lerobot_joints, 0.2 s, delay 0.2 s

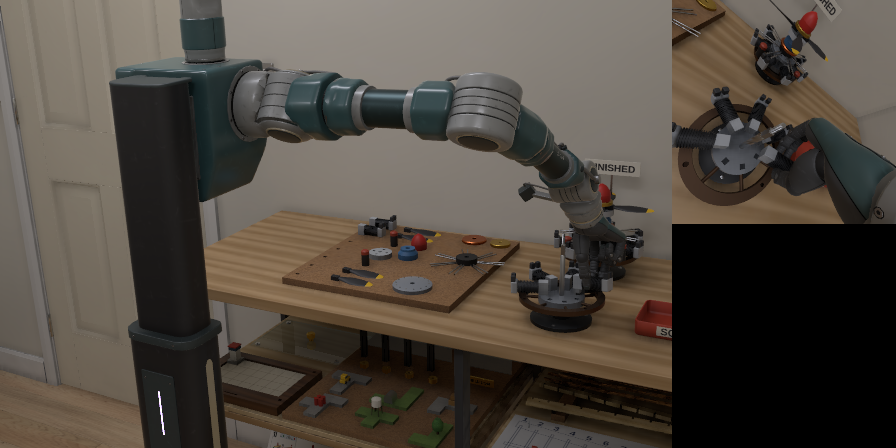R joints 57 97 -88 90 81 -29 12, 395 -589 97, -13 -6 -99, 97 -21 -11, 20, tips 15 30 124, 23 64 125, 7 65 125, -10 43 56, -22 41 51. Torso joints 778. Base. Camera -1105 -952 695, 82 49 -30, 50 -86 -5
{"j1.pos": 57.0, "j2.pos": 96.6, "j3.pos": -88.3, "j4.pos": 89.6, "j5.pos": 81.5, "j6.pos": -29.0, "j7.pos": 11.7, "grip.pos": 21, "thumb_x.pos": 15.0, "thumb_y.pos": 29.7, "thumb_z.pos": 124.4, "index_x.pos": 23.2, "index_y.pos": 64.3, "index_z.pos": 125.2, "middle_x.pos": 6.5, "middle_y.pos": 64.7, "middle_z.pos": 125.3, "ring_x.pos": -10.0, "ring_y.pos": 43.3, "ring_z.pos": 55.7, "little_x.pos": -21.9, "little_y.pos": 41.5, "little_z.pos": 51.0, "t1.pos": 778.0, "forward.pos": 0.0, "left.pos": 0.0, "turn_left.pos": 0.0}

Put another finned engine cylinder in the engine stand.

{"j1.pos": 56.6, "j2.pos": 96.1, "j3.pos": -88.6, "j4.pos": 89.2, "j5.pos": 80.9, "j6.pos": -28.4, "j7.pos": 12.3, "grip.pos": 5, "thumb_x.pos": 17.2, "thumb_y.pos": 52.5, "thumb_z.pos": 116.5, "index_x.pos": 21.7, "index_y.pos": 52.4, "index_z.pos": 121.5, "middle_x.pos": 5.8, "middle_y.pos": 54.7, "middle_z.pos": 121.1, "ring_x.pos": -10.3, "ring_y.pos": 42.7, "ring_z.pos": 56.0, "little_x.pos": -21.2, "little_y.pos": 40.6, "little_z.pos": 51.8, "t1.pos": 778.1, "forward.pos": 0.0, "left.pos": -0.1, "turn_left.pos": 0.0}
